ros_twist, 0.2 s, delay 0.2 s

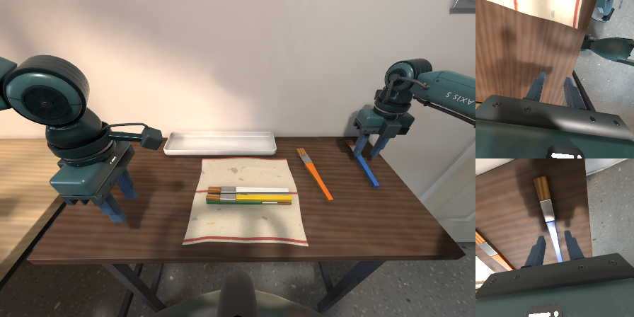R 546 -361 37, -1 0 -100, -5 -100 0, 38. L 329 204 94, 0 0 -100, -100 2 0, 38. Base. Head 0 41. Camera 114 0 390, 75 0 -66, 0 -100 0

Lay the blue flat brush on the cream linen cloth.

right_twist: {linear: {x: 0.001, y: -0.002, z: -0.027}, angular: {x: 0.00, y: 0.00, z: 0.00}}
right_gripper: {position: 0.038}
left_twist: {linear: {x: 0.000, y: 0.000, z: 0.000}, angular: {x: 0.00, y: 0.00, z: 0.00}}
left_gripper: {position: 0.038}
cmd_vel: {linear: {x: 0.000, y: 0.000}, angular: {z: 0.00}}
head: {pan: 0.00, tilt: 0.00}
